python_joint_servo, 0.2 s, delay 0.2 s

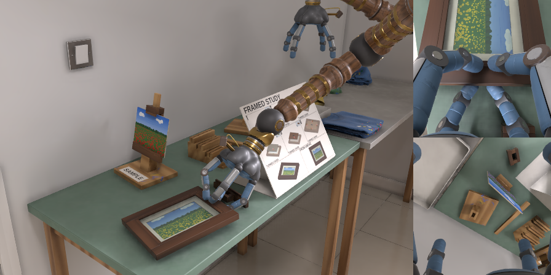R joints 37 64 -65 97 65 -115 -41, 717 -197 1131, 0 0 -100, 0 100 0, 195, tips 0 -110 179, 109 0 179, 0 109 179, -109 0 179. L joints -44 62 127 106 -52 -21 138, 511 561 826, 11 72 -69, 77 37 51, 34, tips 0 24 174, 18 6 171, -7 -29 178, -30 -6 178. Torso joints 455. Base. Camera -210 1306 1433, 66 -65 -37, -70 -71 0
right.servo_j([0.641, 1.121, -1.133, 1.693, 1.128, -2.015, -0.722])
right.gripper.move(0.195)
right.move_thumb(0.000, -0.110, 0.179)
right.move_index(0.109, 0.000, 0.179)
right.move_middle(0.000, 0.109, 0.179)
right.move_ring(-0.109, 0.000, 0.179)
left.servo_j([-0.769, 1.085, 2.213, 1.858, -0.910, -0.372, 2.412])
left.gripper.move(0.034)
left.move_thumb(0.000, 0.024, 0.174)
left.move_index(0.018, 0.006, 0.171)
left.move_middle(-0.007, -0.029, 0.178)
left.move_ring(-0.030, -0.006, 0.178)
torso.move(0.455)
base.move(0.000, 0.000, 0.000)

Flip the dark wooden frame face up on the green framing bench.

left.servo_j([-0.735, 1.102, 2.181, 1.882, -0.888, -0.510, 2.350])
left.gripper.move(0.092)
left.move_thumb(0.000, 0.051, 0.178)
left.move_index(0.051, 0.000, 0.179)
left.move_middle(0.004, -0.061, 0.177)
left.move_ring(-0.061, 0.003, 0.176)
